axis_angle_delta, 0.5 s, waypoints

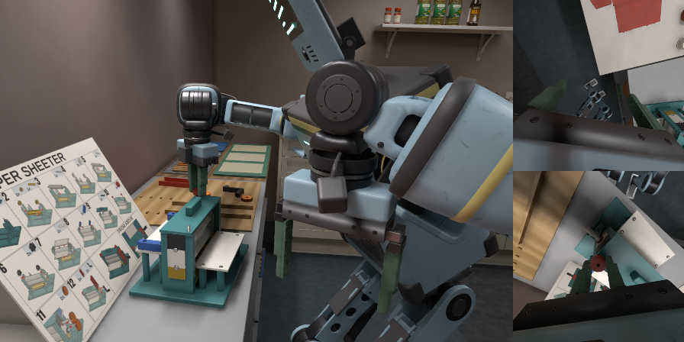R 434 -120 174, 0 0 -100, -50 86 0, 26. L 329 418 240, 0 0 -100, 70 -71 -1, 110. Base. Camera 506 747 471, -24 -93 -27, -97 24 3

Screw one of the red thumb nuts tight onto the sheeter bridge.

right position: 0.0 0.1 0.0; rotation: 0.00 0.00 -1.00 53.8; gripper: 2.4
left position: 0.0 0.0 0.0
base: 0.0 0.0 0.0
